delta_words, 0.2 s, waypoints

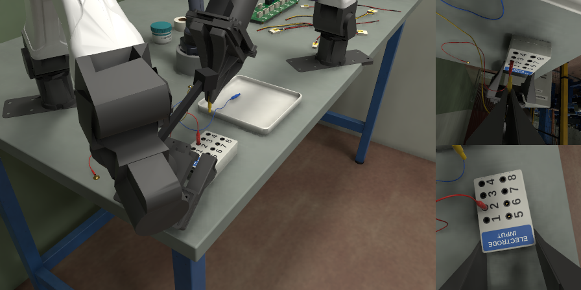R -31 375 452, 28 84 47, 87 -1 -49, 60. L -6 305 538, -37 68 -63, 87 2 -49, 5. Camera 1245, 1 60 80, 100 -1 0

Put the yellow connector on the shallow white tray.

R close 10 L right 14 down 4 away 29 tipaway 6 tipright 4 close 5
